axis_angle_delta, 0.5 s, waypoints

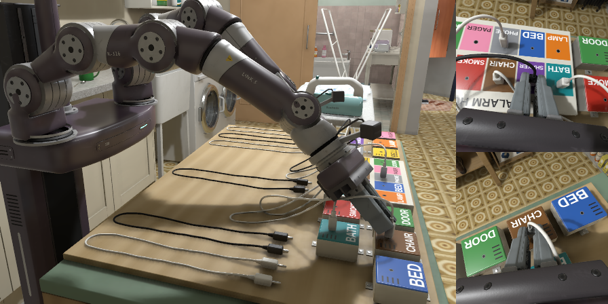R 759 -233 74, 68 -19 -70, -27 -96 1, 12. L 690 -11 76, 71 -6 -70, -9 -100 0, 12. Base. Camera 701 -860 390, -30 90 -32, 95 32 0

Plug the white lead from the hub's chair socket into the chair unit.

right position: -0.1 0.0 -1.7; rotation: 0.31 0.95 0.00 1.8; gripper: 0.0
left position: -0.1 0.1 -2.1; rotation: -0.01 1.00 0.02 1.6; gripper: 0.0
base: 0.0 0.0 0.0
